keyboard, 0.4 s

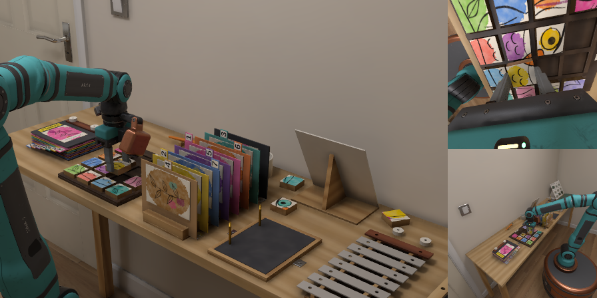R -293 760 1629, 0 100 1, 61 0 80, 49. Camera 817, 0 40 92, 100 0 0

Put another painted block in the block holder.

> d3 f5 s3 e2 x10
